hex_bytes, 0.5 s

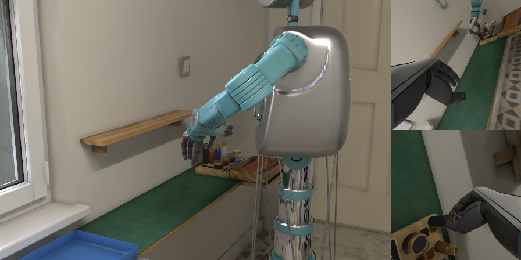R 44 535 2132, 0 93 38, -100 -1 2, 15, tips 16 30 124, 21 58 126, 4 62 125. L -17 435 1547, -10 97 24, 36 26 -90, 26, tips 15 -27 124, 21 -67 125, 4 -68 125. Base. Camera 678, 0 21 98, 100 1 0

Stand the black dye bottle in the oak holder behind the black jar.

6BD81996A8107F184AFFF8007DA80D80080D80080080D800800800800800800800B9D800800800800800800800800800800800800
